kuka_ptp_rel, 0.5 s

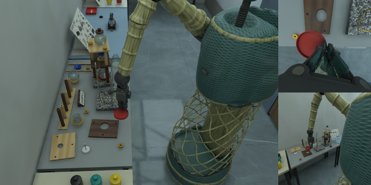R joints 133 -8 5 116 7 -17 41, 647 -137 912, 1 0 -100, -62 -78 -1, 8. Torso joints 716. Base. Camera 993 786 1972, -32 -65 -69, -91 42 2

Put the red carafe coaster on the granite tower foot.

PTP_REL {A1 3.71, A2 6.36, A3 -7.06, A4 10.21, A5 8.72, A6 5.87, A7 8.18}
GRIP(0.0)
